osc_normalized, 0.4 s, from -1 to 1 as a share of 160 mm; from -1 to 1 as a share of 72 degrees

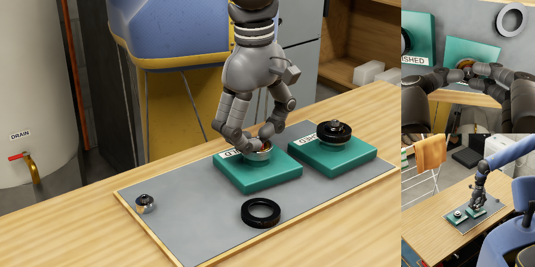R 631 -40 69, 1 5 -100, 39 -92 -4, 10, tips 0 -18 158, 15 16 160, -15 11 160. Camera 1311 -288 494, -85 19 -49, 23 97 -3

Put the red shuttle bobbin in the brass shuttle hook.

[0.003, -0.002, 0.003, 0.000, 0.000, 0.000, 0.82, 0.000, -0.039, 0.011, 0.000, 0.051, 0.017, 0.000, 0.030, 0.004]
